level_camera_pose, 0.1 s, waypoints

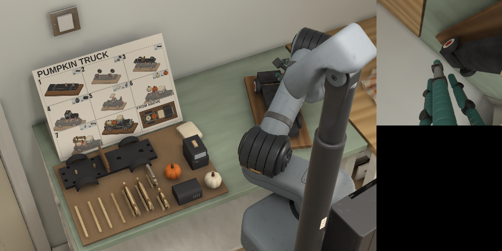R 283 1387 1526, -15 53 84, 11 85 -52, 40. Base. Camera 1519, -2 73 68, 100 2 0
R571847632485553584511585448040 B500500500

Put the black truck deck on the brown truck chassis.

R551840621459557571533582453040
